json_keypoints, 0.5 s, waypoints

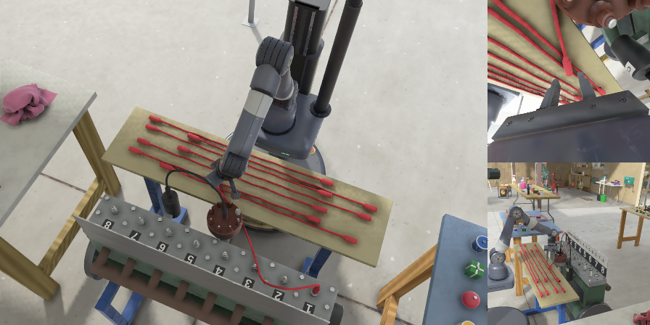R 456 -87 73, -17 -34 -92, 90 -45 0, 37. Base. Camera 1100 217 1419, -47 -15 -87, -37 93 4
{"arm": {"points": [476.7, -46.0, 183.6, 430.7, -74.0, 72.7, 481.5, -99.3, 72.5]}, "base": [0.0, 0.0, 0.000]}

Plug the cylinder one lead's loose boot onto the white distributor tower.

{"arm": {"points": [478.8, -52.3, 137.0, 432.7, -78.9, 26.5, 475.5, -105.4, 26.5]}, "base": [-0.1, 0.1, 0.000]}
